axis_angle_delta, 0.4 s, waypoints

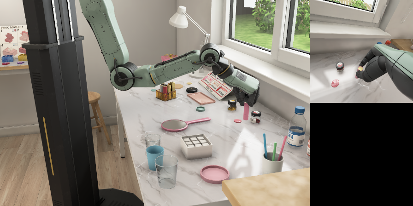R 647 178 125, 2 38 -93, 100 -4 1, 4, tips 20 40 148, 21 72 150, 8 53 78, -14 49 70. Base. Camera 793 -1015 553, -39 85 -34, 91 41 -3

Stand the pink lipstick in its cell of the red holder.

position: -6.3 4.1 4.5; rotation: 0.15 0.04 0.99 15.5; gripper: 0.0; thumb: 0.2 1.9 -0.6; index: 0.3 -1.9 -0.7; middle: 0.0 0.1 -0.3; ring: 0.0 0.1 -0.2
base: 0.0 0.0 0.0
